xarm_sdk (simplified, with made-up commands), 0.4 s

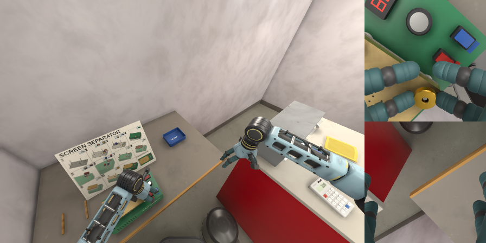R 418 -257 255, 0 0 -100, 0 100 0, 112, tips 19 -66 131, 19 66 131, -19 66 131, -19 -66 131. L 331 186 94, 9 -2 -100, -28 -96 -1, 10, tips 19 14 107, 19 -13 106, -19 -17 109, -19 18 109. Base. Head 0 43. Camera 135 0 776, 73 0 -68, 0 -100 0
right.set_servo_cartesian([418.2, -256.9, 254.9, -180.0, 0.0, -179.9])
right.set_gripper_position(850)
right.move_thumb(18.6, -65.9, 131.1)
right.move_index(18.6, 65.8, 131.2)
right.move_middle(-18.6, 65.8, 131.2)
right.move_ring(-18.6, -65.8, 131.2)
left.set_servo_cartesian([331.0, 185.6, 94.1, -179.6, -5.1, -16.5])
left.set_gripper_position(79)
left.move_thumb(18.6, 13.9, 107.1)
left.move_index(18.6, -12.6, 106.3)
left.move_middle(-18.6, -17.1, 109.2)
left.move_ring(-18.6, 17.6, 108.6)
base.move(0.0, 0.0, 0.0)
head.move(0.0, 43.0)

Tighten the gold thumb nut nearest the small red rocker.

right.set_servo_cartesian([418.3, -257.3, 254.9, -180.0, 0.0, -179.9])
right.move_thumb(18.6, -65.8, 131.2)
right.move_index(18.6, 65.7, 131.2)
right.move_middle(-18.6, 65.7, 131.2)
right.move_ring(-18.6, -65.7, 131.2)
left.set_servo_cartesian([319.1, 172.6, 94.6, -180.2, -5.5, -70.9])
left.move_thumb(18.6, 14.6, 107.2)
left.move_index(18.6, -12.5, 106.1)
left.move_middle(-18.6, -10.8, 105.7)
left.move_ring(-18.6, 13.2, 106.6)
base.move(0.0, -0.2, 0.0)
